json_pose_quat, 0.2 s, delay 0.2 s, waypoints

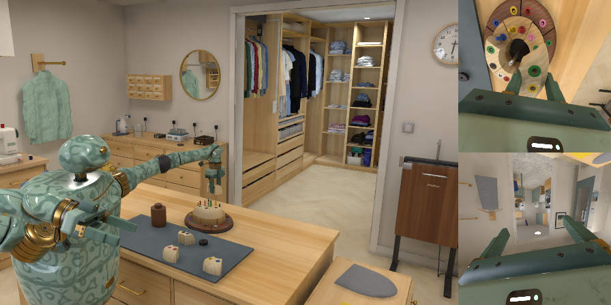R 401 -354 1296, 96 6 -29, -12 97 -21, 110. L 389 713 1032, 0 -1 -100, 47 88 -1, 42. Base. Camera 767 -1059 1671, -16 96 -23, 99 17 1
{"right": {"position": [0.401, -0.354, 1.296], "rotation": [0.594, -0.113, 0.795, -0.049], "gripper": 0.110}, "left": {"position": [0.389, 0.713, 1.032], "rotation": [0.001, 0.243, 0.970, -0.003], "gripper": 0.042}, "base": [0.000, 0.000, 0.000]}

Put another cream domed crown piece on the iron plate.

{"right": {"position": [0.400, -0.354, 1.296], "rotation": [0.592, -0.118, 0.796, -0.051]}, "left": {"position": [0.387, 0.717, 0.999], "rotation": [0.001, 0.248, 0.969, -0.001], "gripper": 0.031}, "base": [0.000, 0.000, -0.001]}
